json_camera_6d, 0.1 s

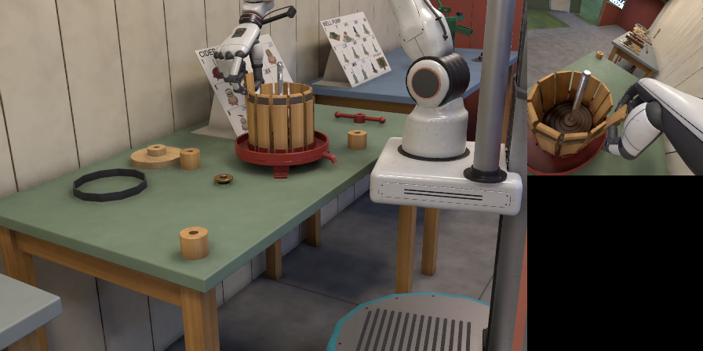R -41 -223 1681, 11 96 24, -54 26 -80, 17, tips 25 40 154, 24 92 157, 9 64 89, -15 60 80, -31 59 72. Base. Camera 1302, -3 -94 -34
{"arm": {"position": [-0.041, -0.223, 1.681], "rotation": [0.837, 0.039, -0.546, -0.536, 0.260, -0.803], "gripper": 0.017, "thumb": [0.025, 0.040, 0.154], "index": [0.024, 0.092, 0.157], "middle": [0.009, 0.064, 0.089], "ring": [-0.015, 0.060, 0.080], "little": [-0.031, 0.059, 0.072]}, "base": [0.000, 0.000, 0.000]}

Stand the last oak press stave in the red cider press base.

{"arm": {"position": [-0.039, -0.215, 1.682], "rotation": [0.836, 0.025, -0.549, -0.536, 0.260, -0.804], "gripper": 0.002, "thumb": [0.026, 0.046, 0.152], "index": [0.025, 0.087, 0.155], "middle": [0.009, 0.064, 0.090], "ring": [-0.015, 0.061, 0.080], "little": [-0.031, 0.059, 0.072]}, "base": [0.000, 0.000, 0.000]}
